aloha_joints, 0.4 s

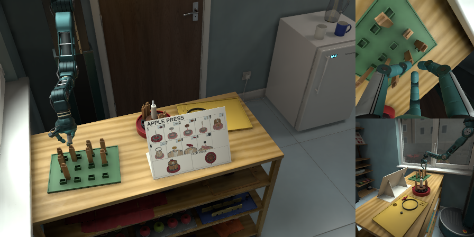R joints 15 33 72 7 -72 154, 583 -142 154, -12 -14 -98, -98 -15 14, 17, tips 0 -17 152, 14 8 152, -15 8 152. Torso joints 795. Base. Camera 1909 -59 1344, -71 26 -65, 35 94 -1
[0.255, 0.568, 1.251, 0.128, -1.261, 2.683, 0.11, 0.000, -0.017, 0.152, 0.014, 0.008, 0.152, -0.015, 0.008, 0.152, 0.795, 0.000, 0.000, 0.000]

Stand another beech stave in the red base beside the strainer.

[0.256, 0.555, 1.151, 0.140, -1.148, 2.656, 0.11, 0.000, -0.017, 0.152, 0.014, 0.007, 0.152, -0.015, 0.008, 0.152, 0.795, 0.000, 0.000, 0.000]
